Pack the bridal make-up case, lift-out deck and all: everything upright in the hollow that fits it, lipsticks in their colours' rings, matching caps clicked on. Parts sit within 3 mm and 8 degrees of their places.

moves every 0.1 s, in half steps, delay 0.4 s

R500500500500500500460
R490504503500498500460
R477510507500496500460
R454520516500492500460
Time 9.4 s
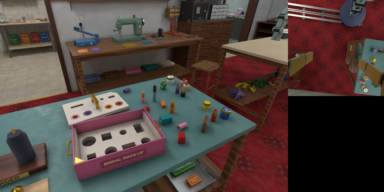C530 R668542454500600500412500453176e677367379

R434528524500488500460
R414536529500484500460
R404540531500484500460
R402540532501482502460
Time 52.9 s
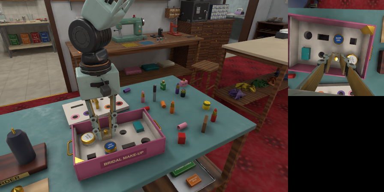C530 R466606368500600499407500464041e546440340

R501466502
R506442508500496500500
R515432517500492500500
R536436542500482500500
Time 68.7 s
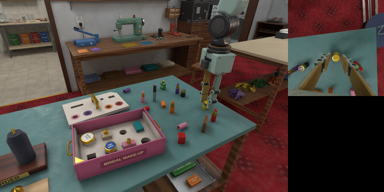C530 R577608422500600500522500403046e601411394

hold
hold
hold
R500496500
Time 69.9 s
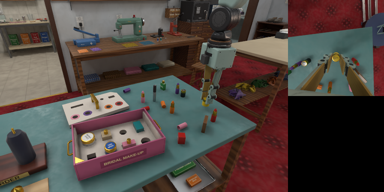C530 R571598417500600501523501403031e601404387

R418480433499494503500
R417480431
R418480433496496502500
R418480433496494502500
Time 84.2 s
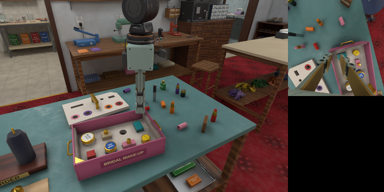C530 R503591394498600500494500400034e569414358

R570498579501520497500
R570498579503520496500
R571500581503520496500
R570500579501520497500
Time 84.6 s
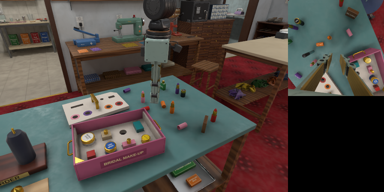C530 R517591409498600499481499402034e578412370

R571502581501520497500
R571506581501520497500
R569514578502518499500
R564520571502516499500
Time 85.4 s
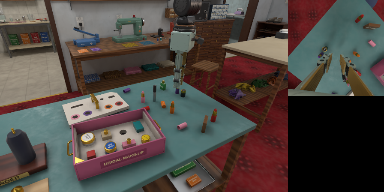C530 R547592444499600499453498412034e597414393

R501512502
R500504500
hold
hold
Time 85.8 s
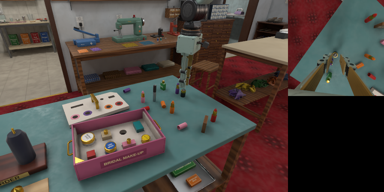C530 R554599452499600499447499415034e599419399

R500510500500502500505
R500522500
R500532500
R500532500
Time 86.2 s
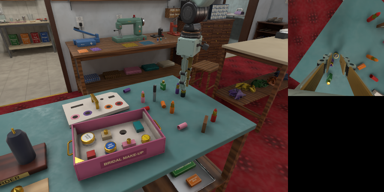C530 R555600452500600500447500415034e599419399

R500526500
R500520500
hold
R500502500
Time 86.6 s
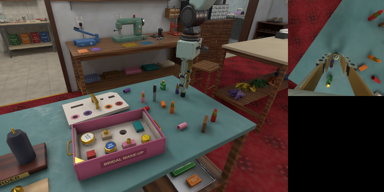C530 R555605452500600500447500415039e597423401

hold
hold
R500500500500500500478
R500500500
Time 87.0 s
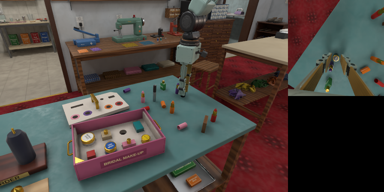C530 R555608452500600500447500415039e596425401

hold
hold
hold
hold
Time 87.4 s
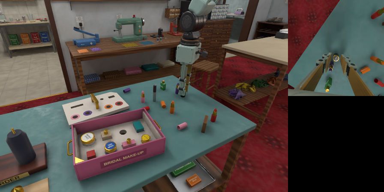C530 R555608452500600500447500415032e596425401

R500498500500500500492
R500486500
R496470497
R485450483
R470440466499498498500
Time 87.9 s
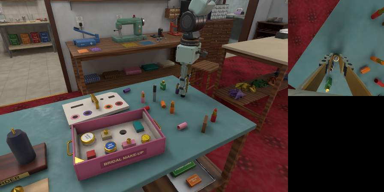C530 R555608452500600500447500415025e596425401

R451442446499496498500
R439456434499496498500
R431472427499496498500
R428478426497496499500
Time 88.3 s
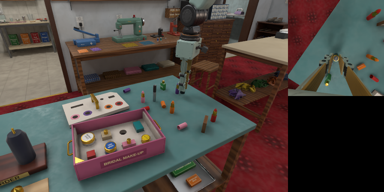C530 R551598448499600500447500415024e597418396

R428484426498496501500
R430486425498496501500
R429490423498494501500
R428490422496494502500
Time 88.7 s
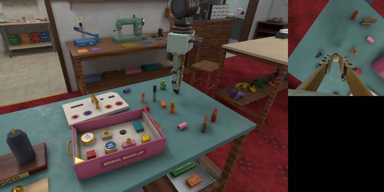C530 R537591433501600501450501414024e589412383

R426492422
R427490424499496503500
R429490423499494503500
R429490423
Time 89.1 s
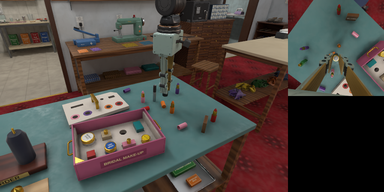C530 R521588417501600501453501412024e580411372

R429492423498496501500
R427496424498494501500
R427502424
R428512426497496504500
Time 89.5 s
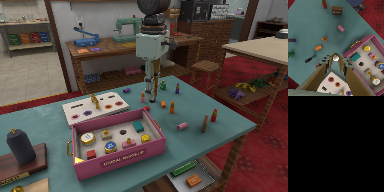C530 R504586398501600501456501410024e572412360

R437528431497496504500
R444542440499496503500
R459550458
R476552474
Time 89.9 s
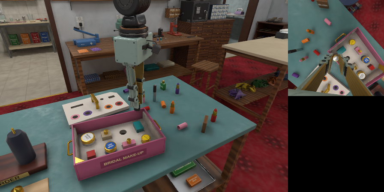C530 R490586383501600501458501409024e563416349

R489542492
R497530499
hold
R503504501
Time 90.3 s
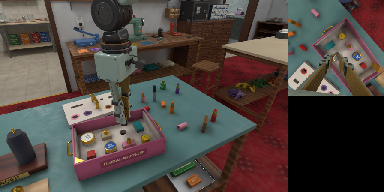C530 R481597373501600501460501408024e554425343

hold
R500500500
R500500500
R500502500
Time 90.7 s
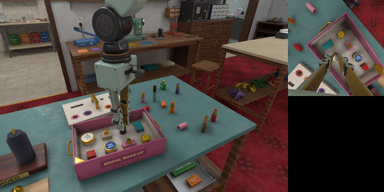C530 R481600373500600500460500408024e554427344

R501508502499500503500
R501510502
R500510500
R500512500
R500512500
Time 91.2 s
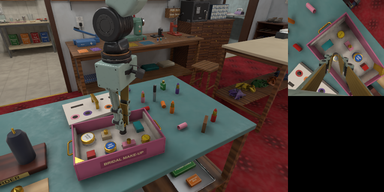C530 R480601373500600500460500408024e553428344

R500512500
R500510500
R500510500
R500510500
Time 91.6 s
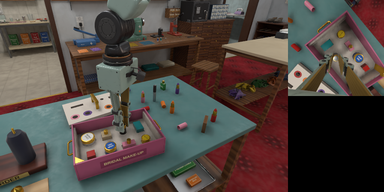C530 R481603373499600500460499408024e553429345

R500508500
hold
hold
R500500500
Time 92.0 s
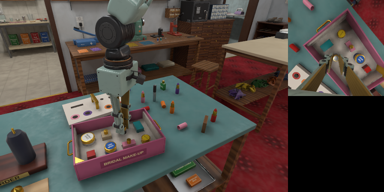C530 R481606373499600500460499408024e552431345

hold
R500500500500500500510
R500500500500500500509
hold
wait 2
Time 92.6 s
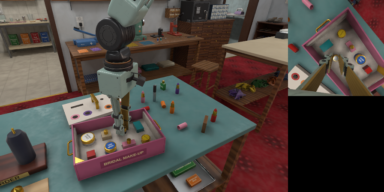C530 R481606373499600500460499408024e552431345

hold
hold
hold
hold
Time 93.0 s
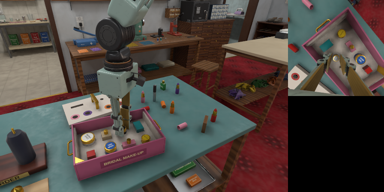C530 R481606373499600500460499408035e552431345

hold
R500486500
R500468500
R497444504500502500500
R490430512500504500500
R472432534501512502500
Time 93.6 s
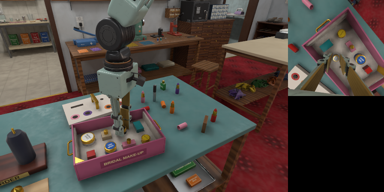C530 R481606373499600500460499408034e552431345

R456446555502520504500
R443472570502524504500
R436488578503528505500
R431498583505530506500
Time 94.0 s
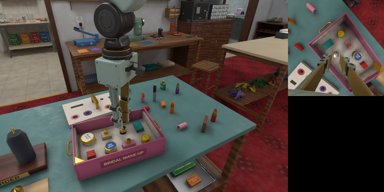C530 R478592377497600501456500410034e556423345

R432502584505530506500
R433504582508530507500
R431506583508530507500
R434508579509530509500
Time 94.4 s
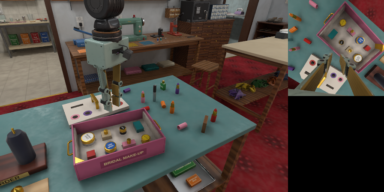C530 R465587393496600503439500421034e554431352

R438512577509528509500
R448518563508522507500
R458522550507516505500
R473524531507510505500
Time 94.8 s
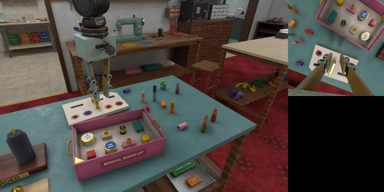C530 R451587410494600507423500437034e550448358

R486522516507506505500
R494514505
hold
hold
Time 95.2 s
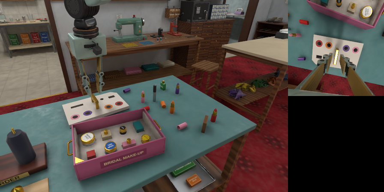C530 R443590421494599510415500447034e546465362

hold
R500512500500500500495
R501524502
R501538502
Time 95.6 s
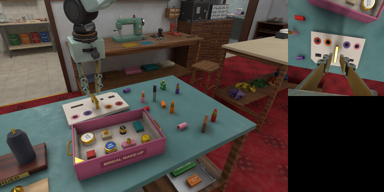C530 R442593422492599513414500448034e546465362

R500542500
R500538500
R500526500
R500510500
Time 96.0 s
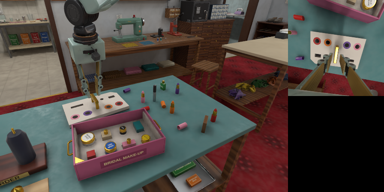C530 R442597422493599513414500448029e545468363

hold
hold
hold
R500500500500500500480
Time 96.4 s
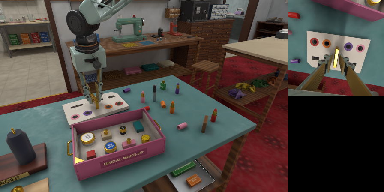C530 R442603422493599513414500448029e545471363

hold
hold
hold
hold
hold
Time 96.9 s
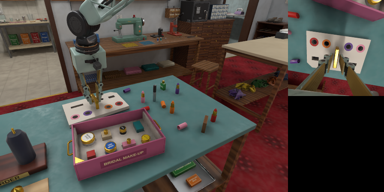C530 R442603422492599513414500448024e545471363

R500498500500500500493
R500484500
R500464500500498500500
R502434495500494500500
R506412490500486500500
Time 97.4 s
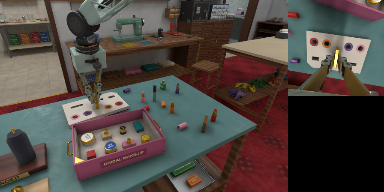C530 R442603422492599513414500448015e545471363

R511414481499476498500
R513434476499468498500
R514462473498464496500
R517474472498462496500
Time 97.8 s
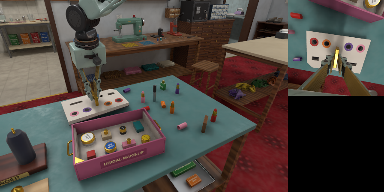C530 R442594421491599513416500445015e547460361

R515486472497462499500
R515492472497462499500
R516496474499462498500
R518496473499462498500
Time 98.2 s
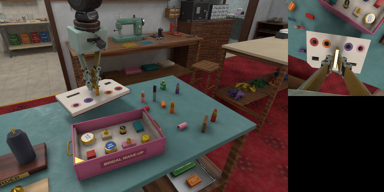C530 R445581415488599511435501424015e551446359

R515496472499462498500
R515496472497462499500
R515498472497462499500
R518498473497462499500
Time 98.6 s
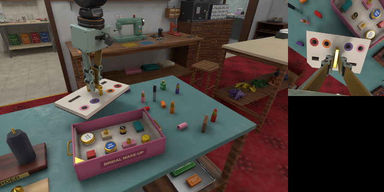C530 R449580409486599507461501408015e553439358

R517494472499462498500
R515496472499462498500
R515498472499462498500
R516498474499462498500
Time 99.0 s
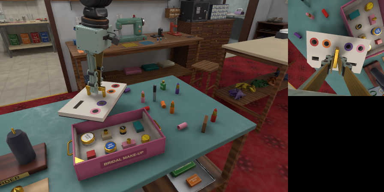C530 R452580403485599502489500401015e555434357

R518496473499462498500
R515496472497462499500
R515498472497462499500
R515498472499462498500
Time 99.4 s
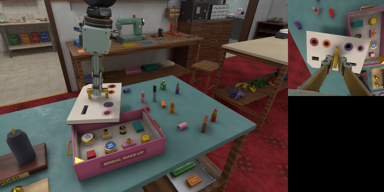C530 R455580398485599499515501401015e557431356

R517498472499462498500
R518496473499462498500
R516496474498462501500
R516496474498462501500
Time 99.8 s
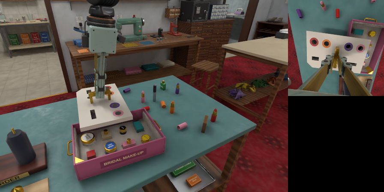C530 R459579392486599494543501410015e558428354

R517498472499462498500
R515498472499462498500
R516496474499462498500
R516496474499462498500
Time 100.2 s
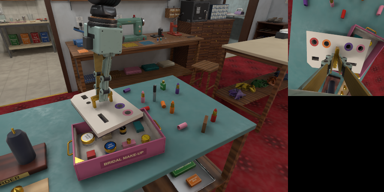C530 R463579385488599490570501429015e558425353

R515498472499462498500
R515498472499462498500
R517498472499462498500
R517498472500462500500
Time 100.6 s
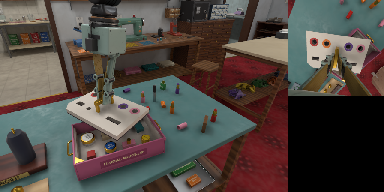C530 R466579380492599488586501450015e558424351

R515498472500462500500
R516496474499462498500
R516496474499462498500
R515498472499462498500
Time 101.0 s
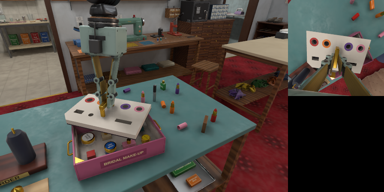C530 R470579373496599486598501481015e558422348

R515502472499462498500
R516506474499464498500
R514510478500470500500
R511512481500476500500
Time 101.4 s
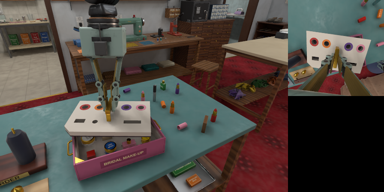C530 R473578368501599485599501510015e558421345

R507516488499484498500
R504518494499492498500
hold
R500502500498498501500
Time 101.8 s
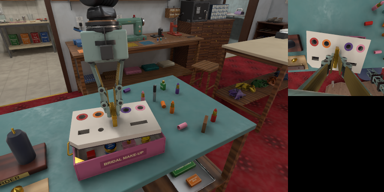C530 R476580363504599486594500533015e557421342

hold
R500500500500500500500
hold
hold
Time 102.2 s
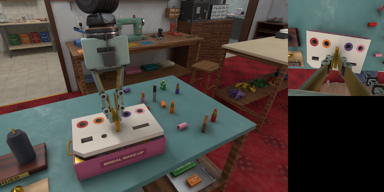C530 R476583362506599486593500537015e555423342

hold
R500502500
R500506500
R500508500
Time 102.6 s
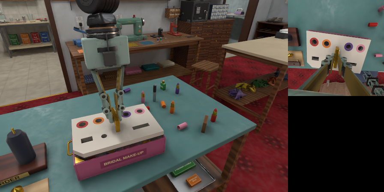C530 R476583362506599486593500537015e555423342

R500508500
R500510500
R500512500
R500510500
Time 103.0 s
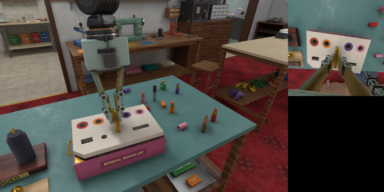C530 R476585362506599486593500537015e555423342

R500510500
R500508500
hold
R500500500
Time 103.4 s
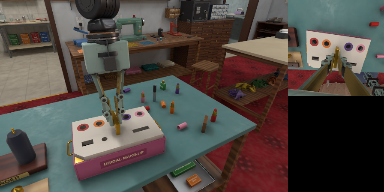C530 R476587362506599486593500537015e554425342

hold
hold
R500502500500500500510
R500502500500500500509
hold
